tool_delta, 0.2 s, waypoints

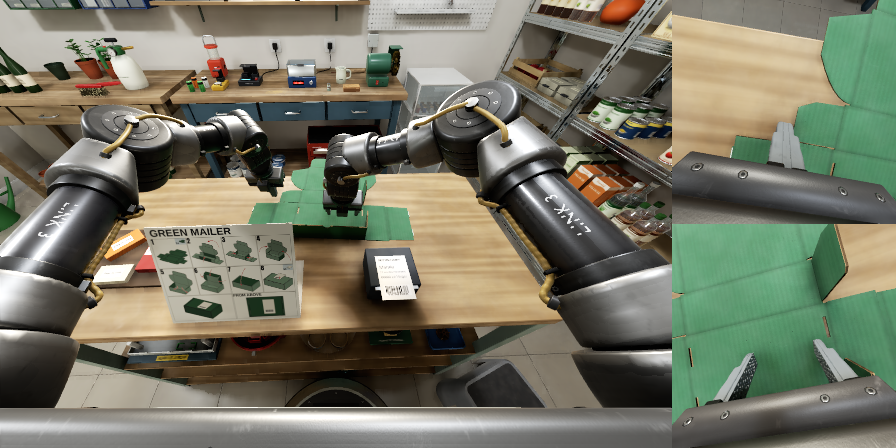R 22 526 518, 2 91 42, 100 0 -6, 79. L -221 527 612, 2 95 31, 100 0 -6, 0. Base. Head 0 49. Camera 1420, 0 75 66, 100 0 0

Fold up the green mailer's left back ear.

R495500510500500500504 L494502513500500500501 E500500
